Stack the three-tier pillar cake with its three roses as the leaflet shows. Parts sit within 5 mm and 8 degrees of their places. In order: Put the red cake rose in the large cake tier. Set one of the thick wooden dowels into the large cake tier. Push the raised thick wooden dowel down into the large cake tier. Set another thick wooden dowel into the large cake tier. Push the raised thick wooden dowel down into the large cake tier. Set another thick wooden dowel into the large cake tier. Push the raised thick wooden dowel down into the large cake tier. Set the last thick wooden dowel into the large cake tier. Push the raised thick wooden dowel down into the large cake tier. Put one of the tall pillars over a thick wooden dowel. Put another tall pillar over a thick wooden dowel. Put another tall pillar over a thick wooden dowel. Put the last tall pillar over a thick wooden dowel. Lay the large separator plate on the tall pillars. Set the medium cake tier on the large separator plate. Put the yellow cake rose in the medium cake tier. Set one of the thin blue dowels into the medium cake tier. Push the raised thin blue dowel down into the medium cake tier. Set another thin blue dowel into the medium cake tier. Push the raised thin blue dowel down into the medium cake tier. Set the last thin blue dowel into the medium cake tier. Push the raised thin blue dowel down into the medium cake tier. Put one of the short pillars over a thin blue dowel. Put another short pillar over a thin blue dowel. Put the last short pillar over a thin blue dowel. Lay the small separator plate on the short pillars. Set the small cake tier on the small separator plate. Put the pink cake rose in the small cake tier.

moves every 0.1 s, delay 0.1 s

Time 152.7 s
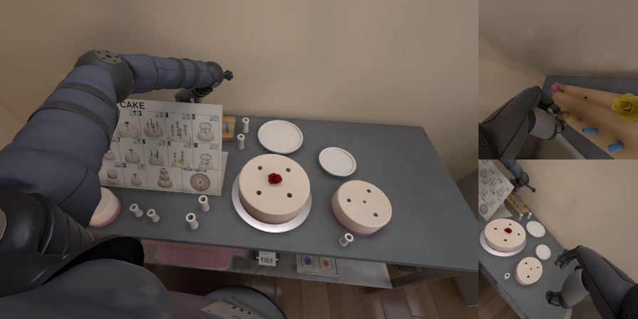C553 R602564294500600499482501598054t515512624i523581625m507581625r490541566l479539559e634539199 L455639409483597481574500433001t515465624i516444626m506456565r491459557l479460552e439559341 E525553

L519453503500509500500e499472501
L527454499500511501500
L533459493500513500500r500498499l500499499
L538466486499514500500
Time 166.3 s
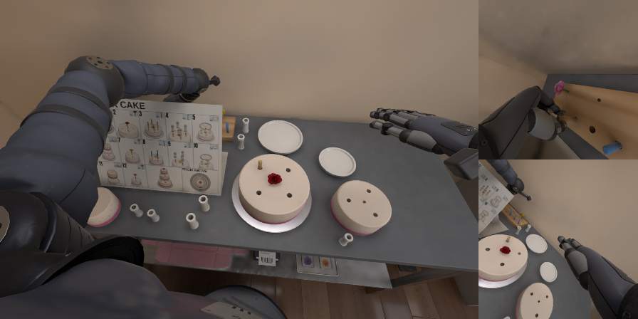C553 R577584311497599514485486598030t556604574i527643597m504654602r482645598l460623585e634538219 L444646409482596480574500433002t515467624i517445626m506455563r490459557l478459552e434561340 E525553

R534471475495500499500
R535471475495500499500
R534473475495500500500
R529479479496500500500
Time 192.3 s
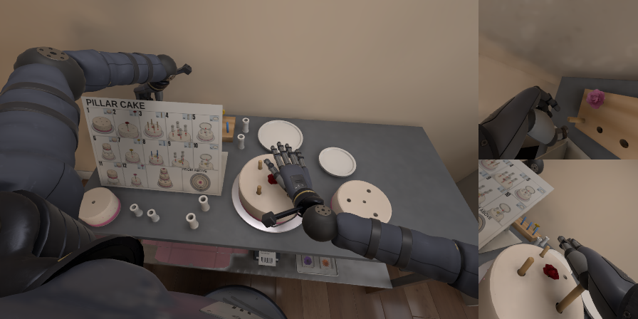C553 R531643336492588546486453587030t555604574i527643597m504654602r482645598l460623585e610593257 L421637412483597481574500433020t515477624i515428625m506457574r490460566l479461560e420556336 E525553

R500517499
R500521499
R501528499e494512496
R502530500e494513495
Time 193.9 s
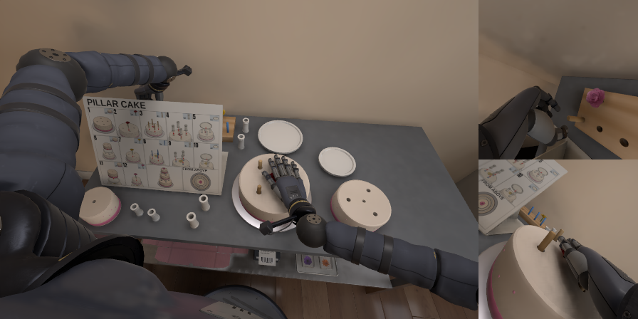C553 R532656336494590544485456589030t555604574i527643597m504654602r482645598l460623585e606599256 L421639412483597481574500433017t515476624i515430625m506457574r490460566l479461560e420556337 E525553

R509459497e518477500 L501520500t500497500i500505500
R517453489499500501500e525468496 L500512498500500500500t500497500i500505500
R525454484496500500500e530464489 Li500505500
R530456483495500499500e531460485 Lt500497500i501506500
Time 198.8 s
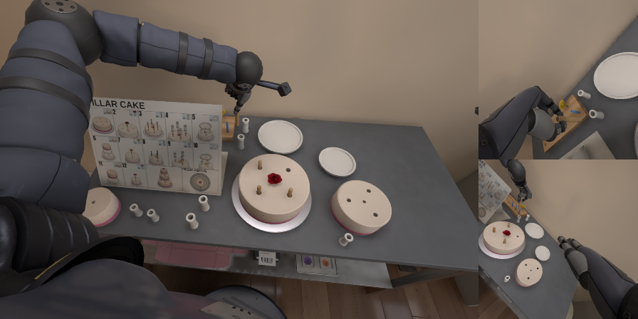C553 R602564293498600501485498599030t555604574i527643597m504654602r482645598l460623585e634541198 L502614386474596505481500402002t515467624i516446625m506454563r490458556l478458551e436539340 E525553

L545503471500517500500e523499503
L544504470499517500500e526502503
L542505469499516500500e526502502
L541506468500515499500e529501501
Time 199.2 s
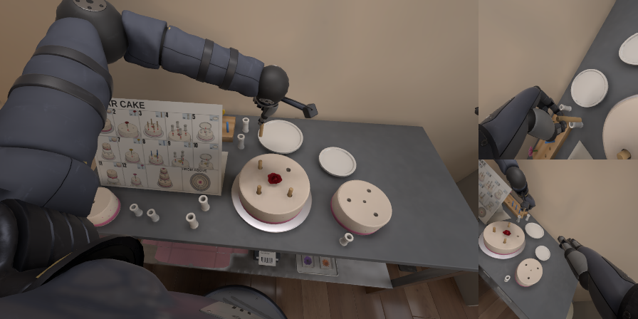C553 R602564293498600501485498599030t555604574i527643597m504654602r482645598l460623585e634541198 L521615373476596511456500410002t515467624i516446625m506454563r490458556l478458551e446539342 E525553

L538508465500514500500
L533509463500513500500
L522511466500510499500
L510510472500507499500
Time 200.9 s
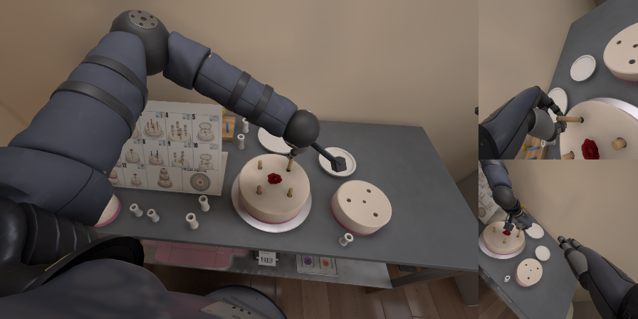C553 R602564293498600501485498599030t555604574i527643597m504654602r482645598l460623585e634541198 L540626349480597515433498426002t515467624i516446625m506454563r490458556l478458551e461544342 E525553

L500508500
L500502500
Lt502486495i502512495r500499499
hold
Lt502489497i502509497r500499500
Lt501496499i501503499r500501500
L499500500t500501500i500499500
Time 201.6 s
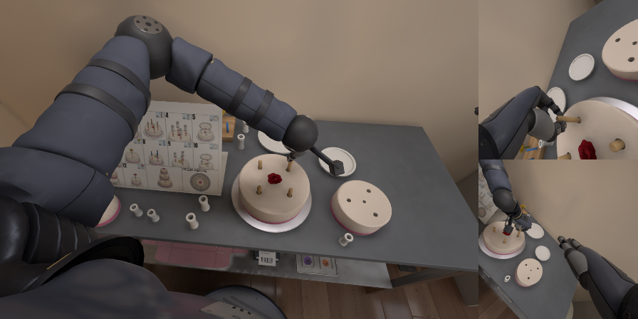C553 R602564293498600501485498599030t555604574i527643597m504654602r482645598l460623585e634541198 L541628349480597515433498426003t515468624i517445626m506454563r490458556l478458551e462546342 E525553

Lt500502500i499498500
L500499500t500504500i499497500
L500498500t500504500i499496500
L500496500t500512501i499485500m500502504r500502503l500501504
L500491500t500515501i499481500m500501504r500501506l500501503
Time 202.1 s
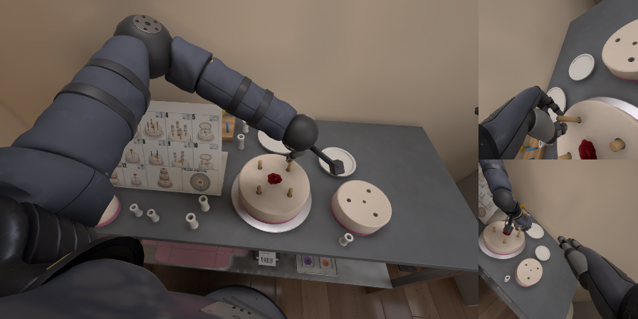C553 R602564293498600501485498599030t555604574i527643597m504654602r482645598l460623585e634541198 L540628349480597515433497426009t515472624i516441625m506455563r490458556l478458551e462546342 E525553

R499501501 L499484501t500511500m500500505r500501505l501502506
R492508508501501500500 L495481505500497500500t500505500m500500503l500500503
R484517516502503500500 L490482511499493499500m500500506r500500502l500500503
R477526524503505500500e502494520 L483491519498488498500r500500502l500500502e485494500
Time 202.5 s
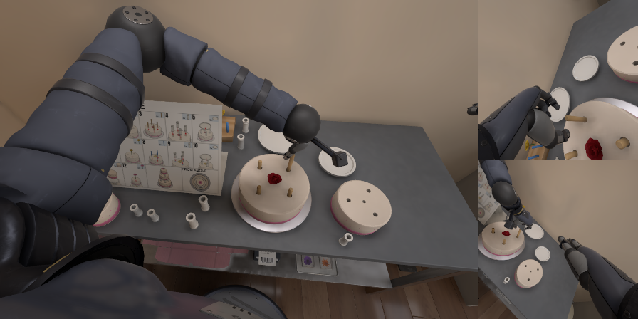C553 R600566296498600502486497599030t555604574i527643597m504654602r482645598l460623585e634541199 L539621350480597514435498424030t515484624i515423625m506456569r490460561l478460556e460543342 E525553

R472531529504507500500e501493527 L478500525498485497500m500501505e484498501
R470533531505508500500 L476506526498483497500r500500502
R470534530505508500500 L477508525499483497500r500500502l500500501
R470534530506509500500 L479509523499483496500r500500502
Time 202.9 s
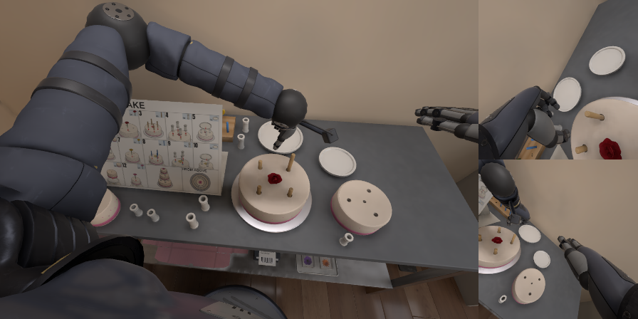C553 R588579308499600508496492600030t555604574i527643597m504654602r482645598l460623585e635539210 L530621360482598507454498411029t515484625i515423625m506457574r490460564l478460558e453542342 E525553

R470534530506509499500 L481510522499483496500r500500502
R470534530506509499500 L481511520499483497500l501501501
R470534530506510499500e488512555 L481511520500483497500
R470534530507511499500e482516557 L482511520500483496500
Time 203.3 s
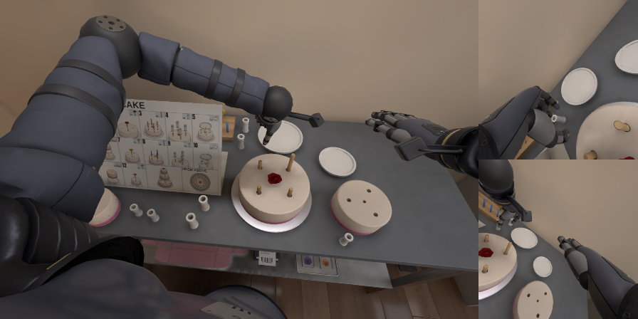C553 R576594321501599516509484598030t555604574i527643597m504654602r482645598l460623585e633541231 L522626369486599501478498403029t515484625i515423625m506457574r490460566l479461559e448547342 E525553

R470534530507510499500 L481511520500482496500e494507500
R471534530506510499500 L481512520500483496500e495507500
R471534529506510499500 L482513519501483497500
R471536529506510498500 L481515519501483497500
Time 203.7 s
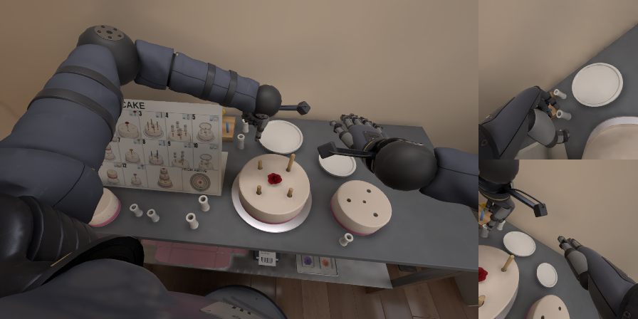C553 R563609334506597524524475594030t555604574i527643597m504654602r482645598l460623585e624549255 L514631378492600498503499400029t515484625i515423625m506457574r490460566l479461560e445550342 E525553

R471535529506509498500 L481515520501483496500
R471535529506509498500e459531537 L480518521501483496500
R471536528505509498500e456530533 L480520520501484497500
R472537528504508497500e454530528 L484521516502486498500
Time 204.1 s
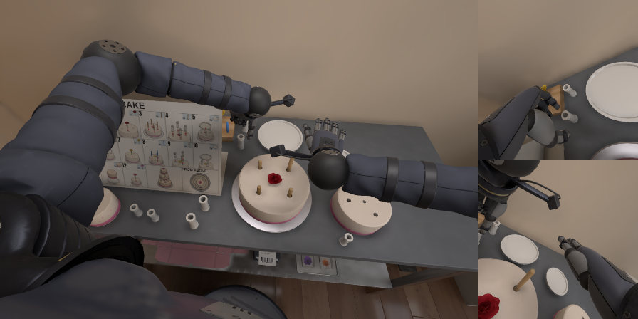C553 R551624347512594531536467587030t555604574i527643597m504654602r482645598l460623585e608563273 L506638386498600498528499404029t515484625i515423625m506457574r490460566l479461560e443556342 E525553

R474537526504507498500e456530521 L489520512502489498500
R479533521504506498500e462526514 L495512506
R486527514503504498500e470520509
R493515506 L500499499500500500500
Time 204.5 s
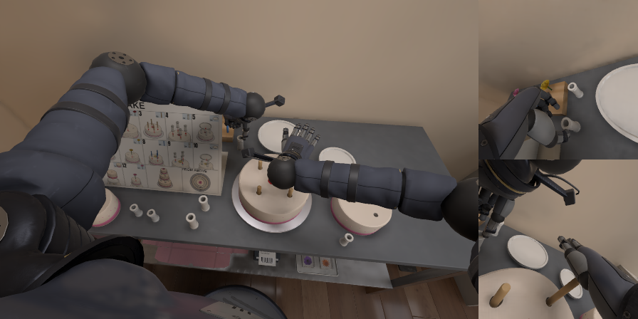C553 R541639357518592534543462582030t555604574i527643597m504654602r482645598l460623585e590575282 L502645391500600500540500408029t515484625i515423625m506457574r490460566l479461560e444561342 E525553

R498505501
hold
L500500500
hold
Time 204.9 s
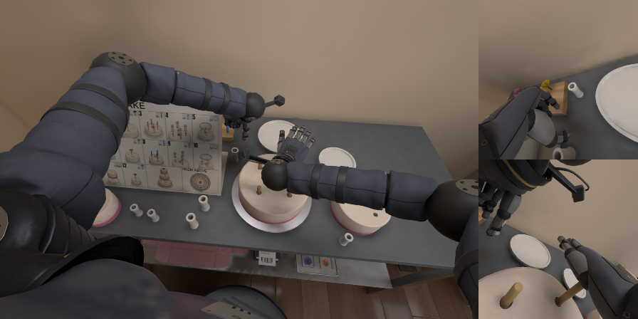C553 R540641358519592534543461581030t555604574i527643597m504654602r482645598l460623585e585578284 L502645391500600500540500408029t515484625i515423625m506457574r490460566l479461560e444561342 E525553

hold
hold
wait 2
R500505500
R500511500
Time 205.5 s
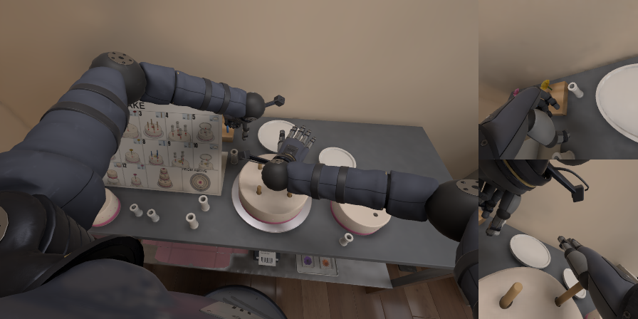C553 R540642358519592534543461581030t555604574i527643597m504654602r482645598l460623585e586578283 L502645391500600500540500408029t515484625i515423625m506457574r490460566l479461560e444561342 E525553

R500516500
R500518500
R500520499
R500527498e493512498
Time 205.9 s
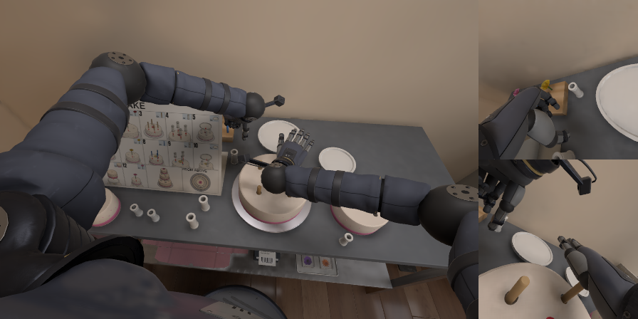C553 R540646359519592535543460581030t555604574i527643597m504654602r482645598l460623585e585581284 L502645391500600500540500408029t515484625i515423625m506457574r490460566l479461560e444561343 E525553

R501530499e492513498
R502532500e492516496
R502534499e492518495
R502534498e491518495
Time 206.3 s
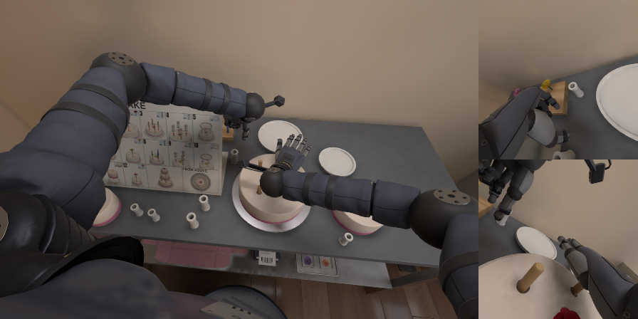C553 R540653360519592533543462582030t555604574i527643597m504654602r482645598l460623585e582584283 L502645391500600500540500408029t515484625i515423625m506457574r490460566l479461560e445561343 E525553

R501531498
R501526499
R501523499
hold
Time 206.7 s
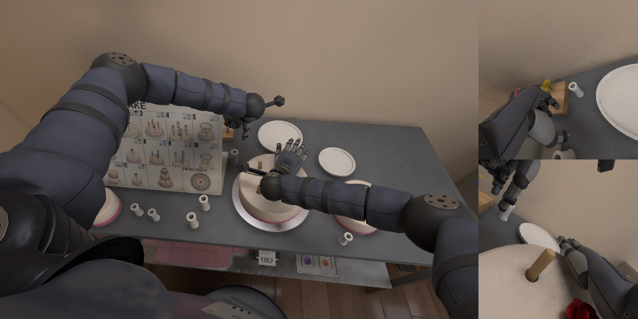C553 R540657360519592533543462582030t555604574i527643597m504654602r482645598l460623585e581587284 L502644392500600500540500408029t515484625i515423625m506457574r490460566l479461560e445561343 E525553

hold
R501510499 L498501493498498504500
R502496499 L495500481496496508500
R504479498502500500500e513487501 L494499473494495511500e510494501
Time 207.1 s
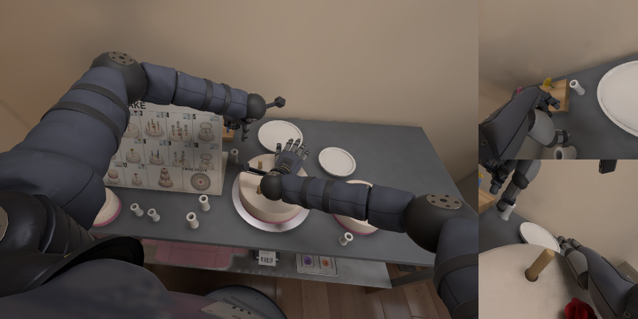C553 R540657359519593532543463582030t555604574i527643597m504654602r482645598l460623585e581587282 L501644388497600498542500409029t515484625i515423625m506457574r490460566l479461560e445560343 E525553

R507463494502499501500e521477501 L493498468493494513500
R514455485500496501500e534471495 L493499468494494512500
R521456478498494501500e542469488 L493503474495496510500
R525459476497493502500e544468483 L496504486496498506500
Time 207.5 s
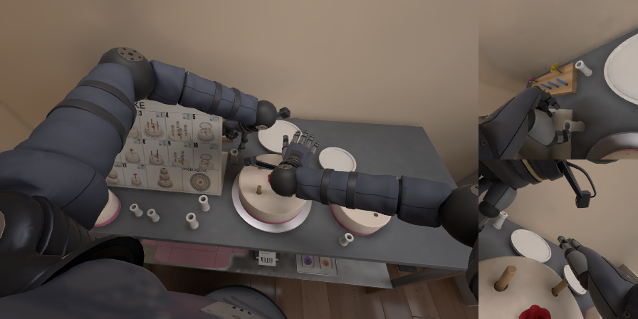C553 R544642354516593533540463584030t555604574i527643597m504654602r482645598l460623585e590578282 L497644375480597489549500413029t515484625i515423625m506457574r490460566l479461560e449559343 E525553

R526461475496493502500e544467478 L499502496
R526461473495492502500e543467473
R526460472495492502500e540467469
R527461472495491502500e538466464
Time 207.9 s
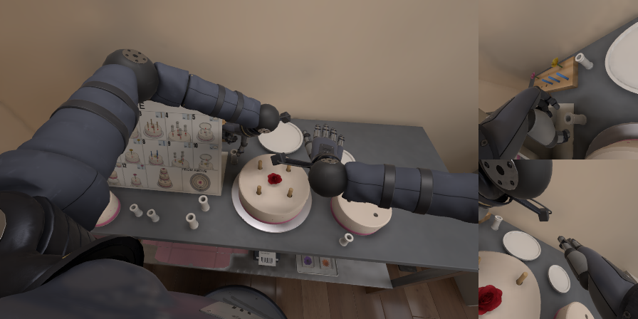C553 R555625343510595529532469590030t555604574i527643597m504654602r482645598l460623585e609564272 L497645372477596486550500414029t515484625i515423625m506457574r490460566l479461560e451559342 E525553

R527462473494491502500e536466460
R527463473494491502500e531468456
R527463472494491501500e527470453
R528463472494490501500e524472449
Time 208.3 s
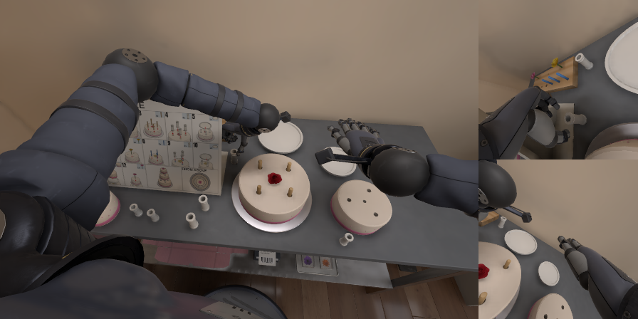C553 R566608331504597522520477595030t555604574i527643597m504654602r482645598l460623585e624550255 L497644372477596486550500414029t515484625i515423625m506457574r490460566l479461560e450559342 E525553

R527463472494490501500e520474447
R528464472495491501500e515477446
R528465472494491501500e510484448
R528464472494491500500
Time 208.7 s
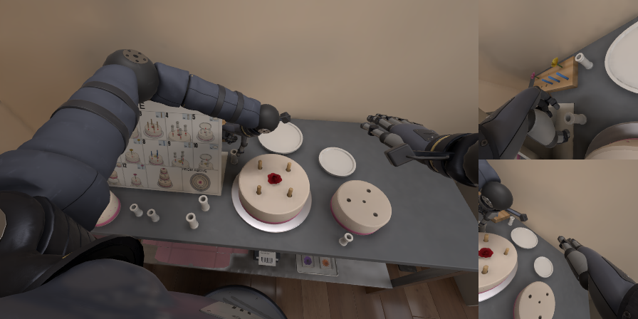C553 R578593318501599515507485599030t555604574i527643597m504654602r482645598l460623585e632540233 L497645372477596486550500414029t515484625i515423625m506457574r490460566l479461560e451560342 E525553

R527465472494491500500
R527465471495492500500
R528465471495492500500
R528466471495493500500
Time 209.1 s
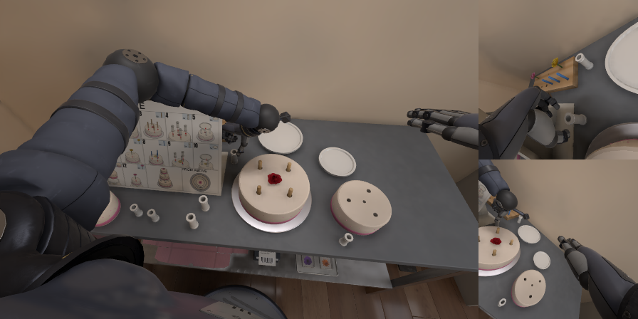C553 R589578306499600508494492600030t555604574i527643597m504654602r482645598l460623585e635537212 L497645372477596486550500414029t515484625i515423625m506457574r490460566l479461560e451560342 E525553

R527467472495493500500
R524473475496494499500
R519481481497496499500
R510490489
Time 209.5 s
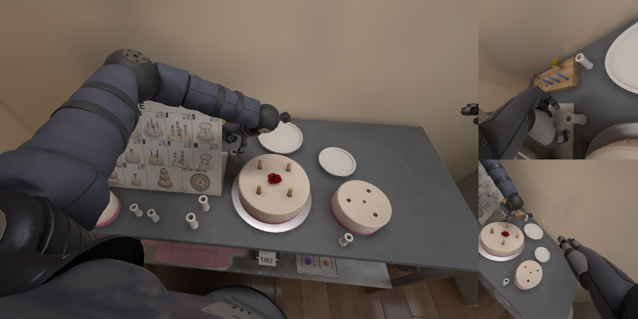C553 R600565294499600503485497599030t555604574i527643597m504654602r482645598l460623585e634539199 L497645372477596486550500414029t515484625i515423625m506457574r490460566l479461560e451560342 E525553

hold
R500500500499500500500
hold
hold
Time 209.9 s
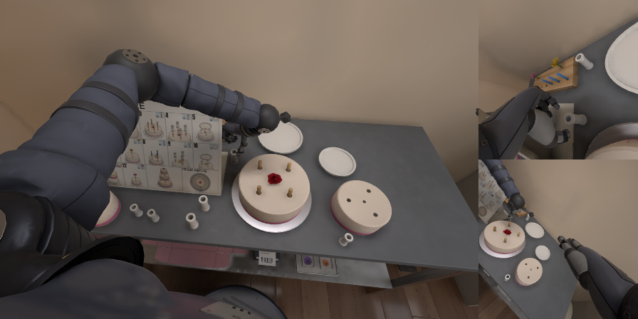C553 R602564292499600501484499599030t555604574i527643597m504654602r482645598l460623585e634540197 L497645372477596486550500414029t515484625i515423625m506457574r490460566l479461560e451560342 E525553

hold
hold
L500510500501500500500t500494500i500505500
L500521500
L500526500i500505500
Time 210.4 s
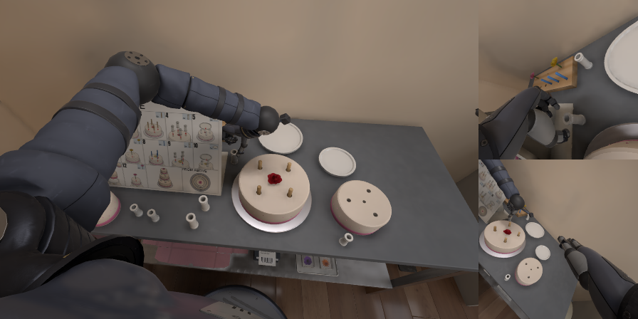C553 R602564292499600501484499599030t555604574i527643597m504654602r482645598l460623585e634540197 L497648372477596487550500413026t515482625i515425626m506457574r490460566l479461560e451560342 E525553

L500524500t500495500i500506500
L499515500t500495500i500506500
R500500500 Lt500495500i500506500
L500500499t500495500i500506500
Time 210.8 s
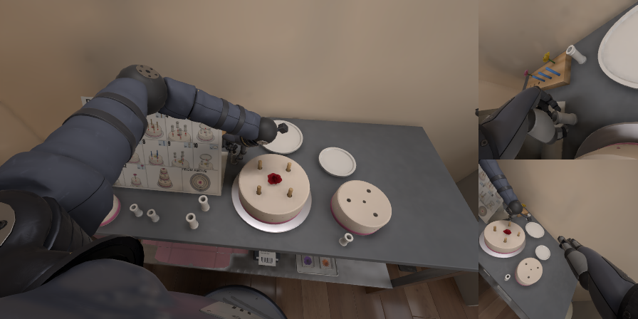C553 R602564292499600501484499599030t555604574i527643597m504654602r482645598l460623585e634540197 L496656372477596487550500414016t515475625i515432626m506457574r490460566l479461560e453566341 E525553

Lt500495500i500506500
Lt500495500i500506500
Lt500497499i500504499
Lt501492497i501508497m500500498r500500498l500500498
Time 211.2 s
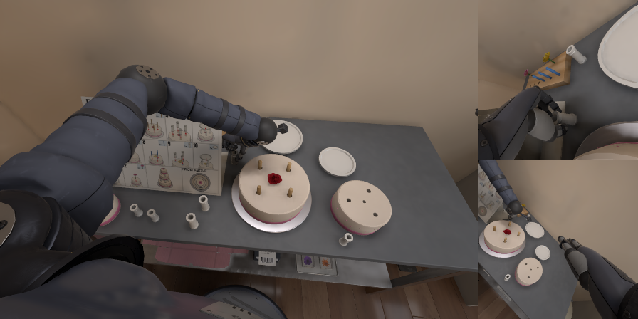C553 R602564293499600501484499599030t555604574i527643597m504654602r482645598l460623585e634540197 L497656372477597487550500414011t515473625i515436626m506457574r490460566l479461560e453566341 E525553

Lt501488496i502512496m500500497r500500497l500500497
Ll501500497
Lt501487497m500500497r500500497l501499497
Lt501488497m500500497r500500497
Lm500500497l500500498
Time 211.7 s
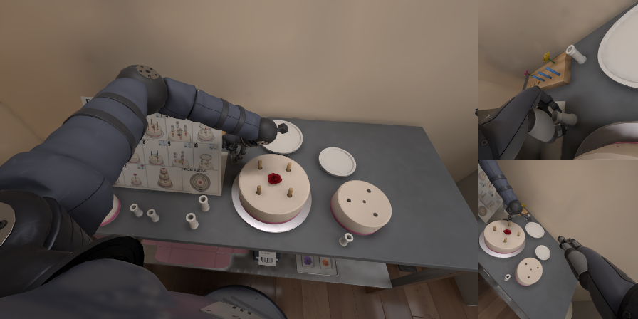C553 R602564293499600501484499599030t555604574i527643597m504654602r482645598l460623585e634540197 L497656372477597487550500414010t515472624i515437625m506457571r490460563l479461556e453566341 E525553

Lm500500497r500500497l500500498
hold
L500498501m500500497r500500497l500499498
L502491503500501499500
L505481505500503499500m500500497r499499498l500499498
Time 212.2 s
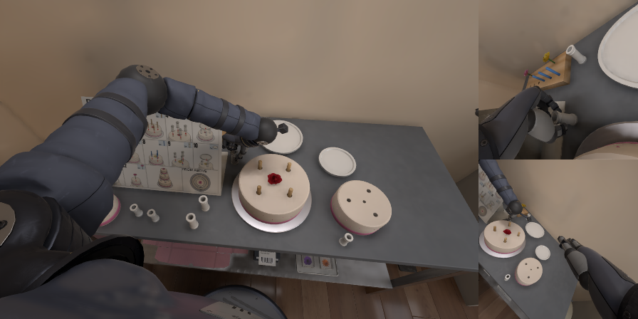C553 R602564293499600501484499599030t555604574i527643597m504654602r482645598l460623585e634540197 L497655372477596487550500414010t515472624i515437625m507457567r491460559l479460553e453566341 E525553

L513472509500506500500
L522466512500510500500e509479502
L531465509500513500500m500499498r500499499l500499499e516479502
Re499498499 L536466503500515500500e517480500
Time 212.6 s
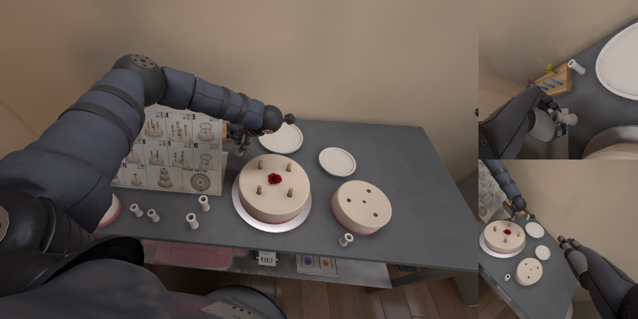C553 R602564293499600501484499599030t555604574i527643597m504654602r482645598l460623585e634540197 L502645376477597489542500409010t515472624i515437625m507456564r490459557l479459551e454561342 E525553

L539468495500516500500e518482500
L540469489501516500500m500499500r500498499
L539474483500517500500
L539475480500517500500
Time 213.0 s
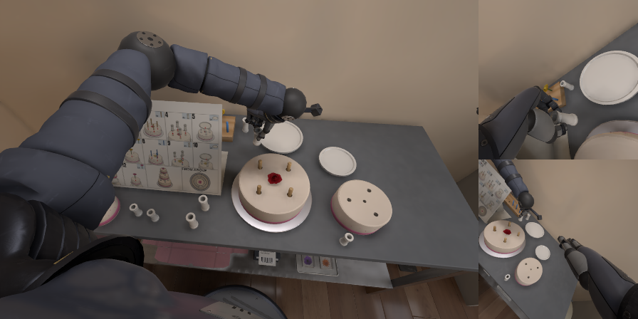C553 R602563293499600501484499599030t555604574i527643597m504654602r482645598l460623585e633539197 L518630375475597495521500402011t515472624i515437625m507455563r490458556l478458551e462551342 E525553

L539479475500517500500
L537482470500516500500e519489496
L531488464500515500500e517490496
L524493461500513500500e514492496
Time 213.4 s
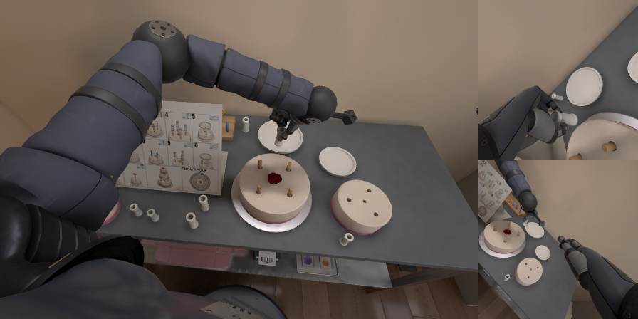C553 R602564293499600501484499599030t555604574i527643597m504654602r482645598l460623585e633539196 L535622365474597501496500400011t515472624i515437625m507455563r490457556l478458551e469547341 E525553

L511501464500510499500e507499498
L501505472500507499500e500501500
L497506485e500500500
L498503495499501500500
